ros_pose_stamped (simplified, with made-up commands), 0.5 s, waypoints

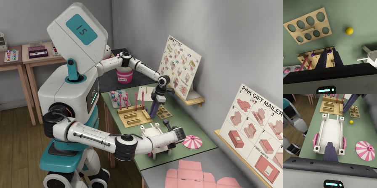R 488 34 79, -29 58 -76, 89 46 0, 0. L 420 357 40, -25 -11 -96, 38 -92 0, 24. Base. Camera 481 -1050 1054, -8 85 -52, 99 10 1
right_pose: {position: {x: 0.4883, y: 0.0337, z: 0.0791}, orientation: {x: -0.489, y: -0.801, z: -0.182, w: 0.294}}
right_gripper: {position: 0.0000}
left_pose: {position: {x: 0.4200, y: 0.3566, z: 0.0398}, orientation: {x: 0.971, y: 0.193, z: -0.136, w: 0.027}}
left_gripper: {position: 0.0239}
base: {forward: 0.0000, left: 0.0000, turn_left: 0.000}

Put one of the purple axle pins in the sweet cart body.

right_pose: {position: {x: 0.4875, y: 0.0333, z: 0.0731}, orientation: {x: -0.490, y: -0.802, z: -0.179, w: 0.292}}
right_gripper: {position: 0.0005}
left_pose: {position: {x: 0.4211, y: 0.3565, z: 0.0465}, orientation: {x: 0.971, y: 0.193, z: -0.136, w: 0.028}}
left_gripper: {position: 0.0000}
